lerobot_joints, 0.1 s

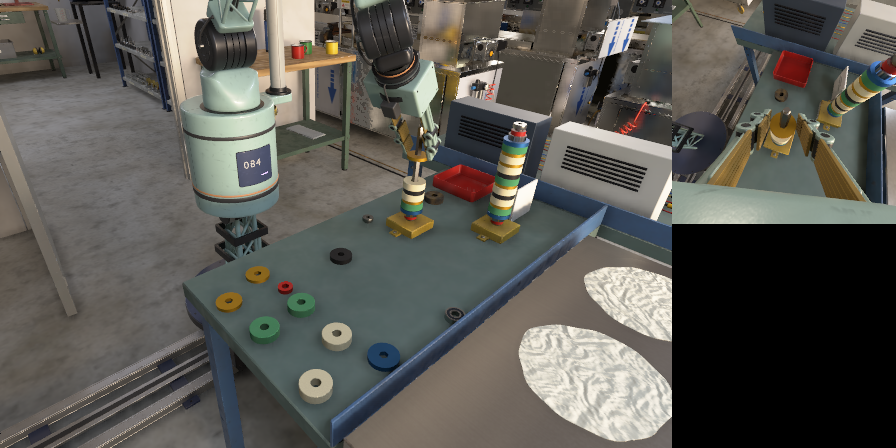R joints 4 34 118 47 49 37, 652 142 228, -12 56 -82, 98 19 -1, 51. Torso joints 162. Camera 1252 -669 609, -63 58 -52, 67 75 2
{"j1.pos": 4.3, "j2.pos": 34.5, "j3.pos": 117.9, "j4.pos": 46.9, "j5.pos": 49.4, "j6.pos": 36.8, "grip.pos": 29, "t1.pos": 162.2}

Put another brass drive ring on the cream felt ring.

{"j1.pos": 4.1, "j2.pos": 37.7, "j3.pos": 119.1, "j4.pos": 50.0, "j5.pos": 45.9, "j6.pos": 32.5, "grip.pos": 24, "t1.pos": 162.2}
